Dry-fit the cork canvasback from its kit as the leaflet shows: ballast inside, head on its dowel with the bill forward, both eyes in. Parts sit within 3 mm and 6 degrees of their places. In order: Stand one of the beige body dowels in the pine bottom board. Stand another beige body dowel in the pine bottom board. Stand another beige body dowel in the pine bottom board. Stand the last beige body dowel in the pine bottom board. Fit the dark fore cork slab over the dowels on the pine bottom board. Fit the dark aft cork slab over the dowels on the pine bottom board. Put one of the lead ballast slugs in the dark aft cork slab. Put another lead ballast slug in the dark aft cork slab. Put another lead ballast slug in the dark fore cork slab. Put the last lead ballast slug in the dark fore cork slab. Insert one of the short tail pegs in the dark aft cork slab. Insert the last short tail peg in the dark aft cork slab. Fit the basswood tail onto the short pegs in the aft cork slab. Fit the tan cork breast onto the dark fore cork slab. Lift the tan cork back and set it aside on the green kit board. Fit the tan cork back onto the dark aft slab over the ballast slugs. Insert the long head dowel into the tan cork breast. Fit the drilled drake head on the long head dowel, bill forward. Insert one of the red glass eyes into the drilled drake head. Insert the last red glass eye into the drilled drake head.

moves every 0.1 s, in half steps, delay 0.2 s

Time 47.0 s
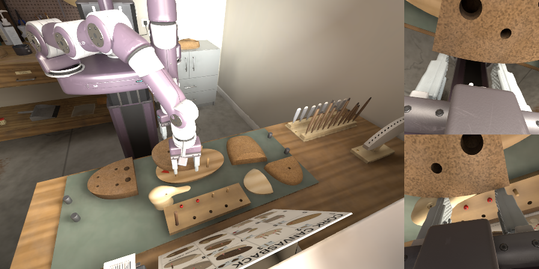C541 R490633352501600498598500522061e443531379 L473632394498600501415499447060e471507405

R490516510 L502510487
R490516510 L502508487495498498500
L502502487
hold
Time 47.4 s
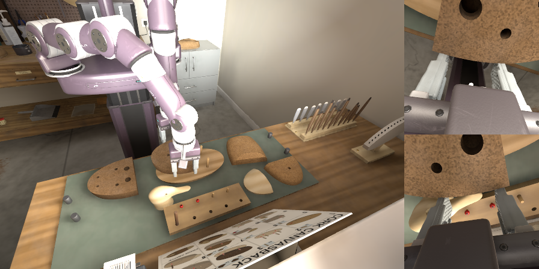C541 R490637352500600497597501523061e443534379 L472636394498600500415498447060e470511406

hold
R490520510 L502512487
R490540510 L502532487
R489550508 L502542487
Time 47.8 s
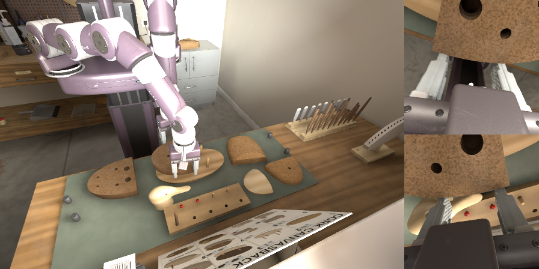C541 R490638352500600497597501523061e444536379 L472637394498600500415498447060e470513406

R489548508 L502540487495498498500
R490538510 L502530487
R490526510 L503518489
L503506489
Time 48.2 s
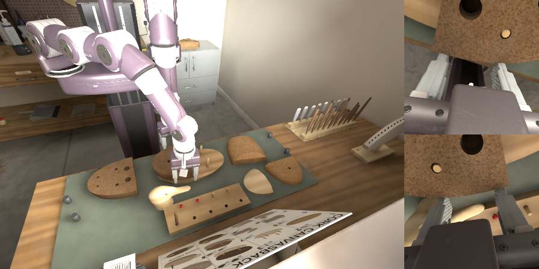C541 R489647352500600498597501523061e444544378 L472647394498600500415498447060e470522406

R490506510
hold
hold
R491502505 L499498494
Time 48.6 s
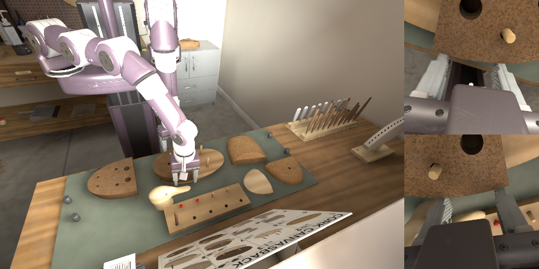C541 R489649352500600497597501523061e444545378 L472649394498600499416498447060e470523407

R494500501 L497498499
R496498497 L496498505
R498494496 L495496507
R499484498 L495486507
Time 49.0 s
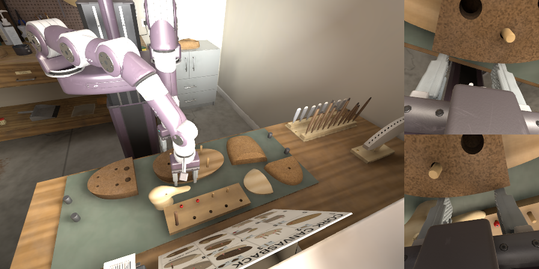C541 R489650352499600498597502524060e444546378 L472649394498600498416498446060e469523408

R498474501 L496478505
R498468501 L498470501
R498470501 L498470501
R497480499 L498480501
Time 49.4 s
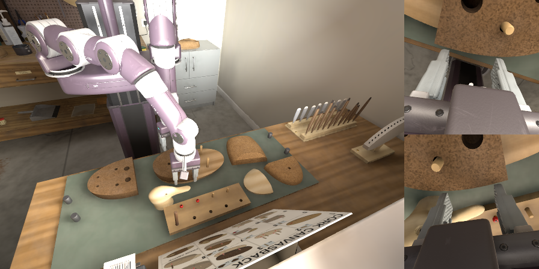C541 R490645352499600498597502524060e444542378 L471645395499600498416497446060e469519409

hold
R498496501
hold
hold
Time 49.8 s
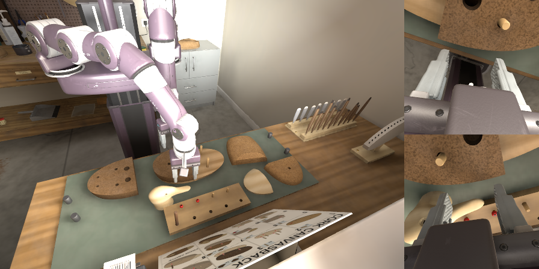C541 R490643351499600498597502524060e444540378 L471643395498600498416497446060e469517409

hold
R496498502 L496498502
R495496503
hold
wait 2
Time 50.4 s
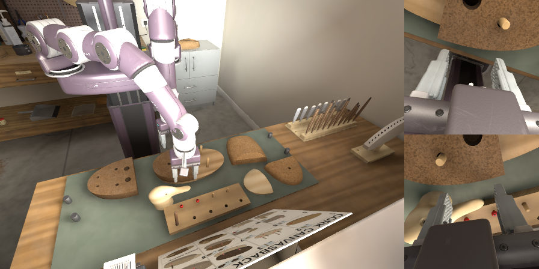C541 R489642352499600498597502524060e444540378 L471642395498600498416498446060e469517409

R498488501
R498478501
R498482501
R496492502
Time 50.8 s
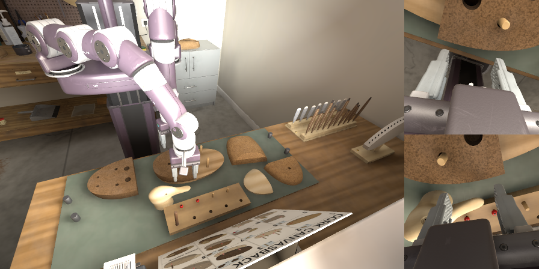C541 R489640352499600498597502524060e444538378 L471642395498600498416497446060e469517409

hold
hold
R498498501 B499501499
B495508489
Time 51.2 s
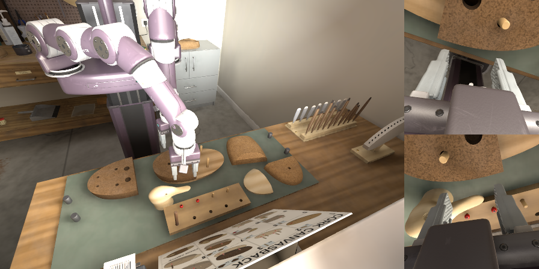C541 R489640352499600498597502524060e444537378 L471642395498600498416497446060e469517409

B489519471
B483530456
R504496507498500501500 B481534451
R504498507 B483530457
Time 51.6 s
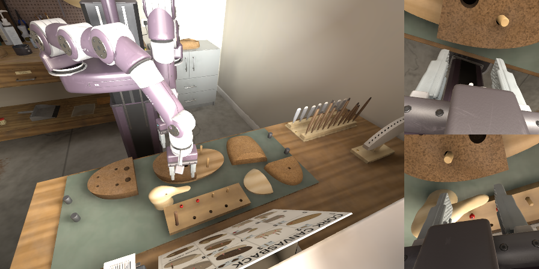C541 R486640352499600499599501517060e443537383 L471642397499600498412498452060e471517412

B489520471
hold
hold
hold
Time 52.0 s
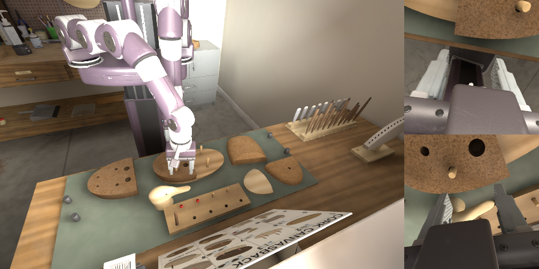C541 R486640355498600498600502508060e444537388 L475642401498600498408497460060e474517414

hold
hold
R504496507
hold
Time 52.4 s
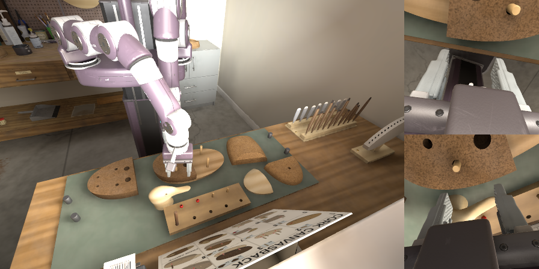C541 R484640354498600498600502508060e444537388 L474642400498600498408498460060e474517414

hold
hold
L496498502
R497498504500502500500 L499498503
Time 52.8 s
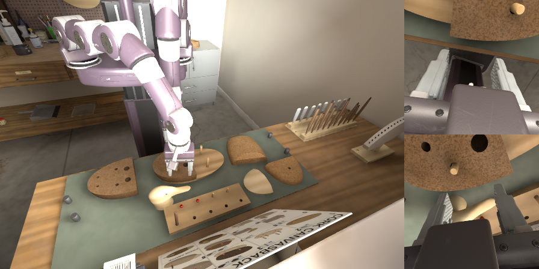C541 R485640354498600498600502508060e444537388 L474643400498600498408498460060e474517414

R488496507500512500500
R476496511500524500500
R470496512500530500500
R469496510500530500500
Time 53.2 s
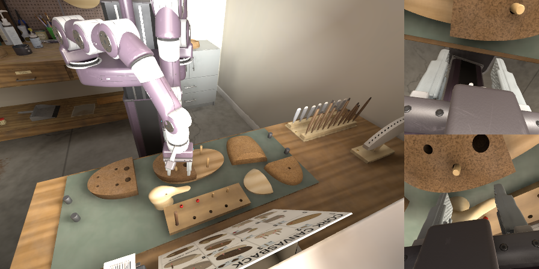C541 R483639355498600499600502499060e443535388 L474642400498600498408497460060e474517414

R469494510500530500500
R470494512500532500500
R471496514500532500500
R470496512500530500500
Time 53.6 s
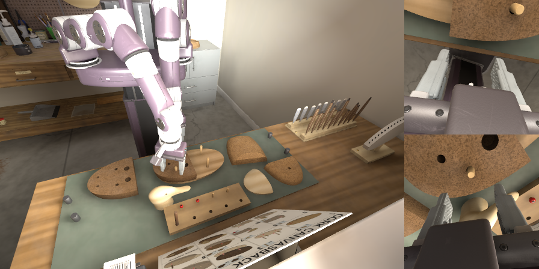C541 R476639357498600499597502476060e442529387 L474642400498600498408497460060e474517414

R468494513500530500500
R468496513500530500500
R470496512500532500500
R470496512502532499500
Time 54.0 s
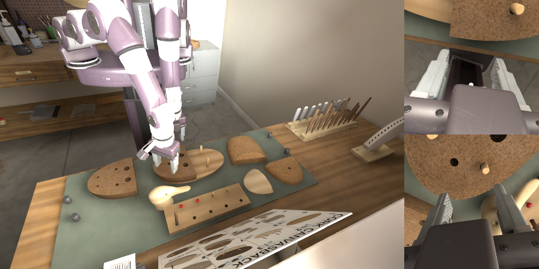C541 R470638359498600499589501455060e440524387 L474642400498600498408497460060e474517414

R470496512502530499500
R470494512500530500500
R470496512501530502500
R470496512501530502500
